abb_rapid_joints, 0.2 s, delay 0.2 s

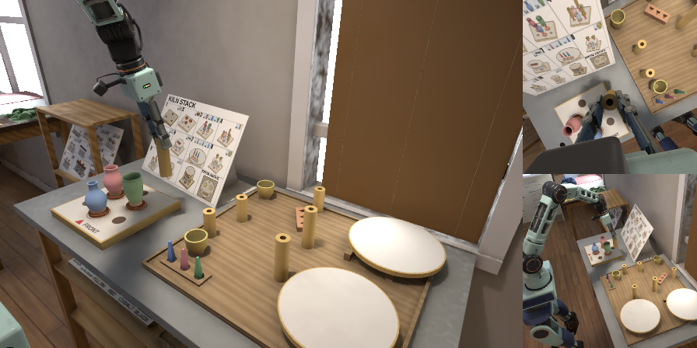R joints -24 37 12 88 -26 48 62, 561 278 243, 25 -7 -97, -22 -98 1, 29. Torso joints 427. Base. Camera 55 -403 539, 73 52 -44, 59 -81 2
MoveAbsJ [-24.2,37.5,12.4,88.5,-25.8,47.6,62.4], vmax, fine, tool0;
g_MoveTo 29.1;
Set_torso [427.0];
Set_base [0.0,0.0,0.0];

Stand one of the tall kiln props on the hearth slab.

MoveAbsJ [-31.6,46.0,12.8,72.6,-25.5,55.3,64.1], vmax, fine, tool0;
g_MoveTo 20.2;
Set_base [-0.1,0.1,0.0];
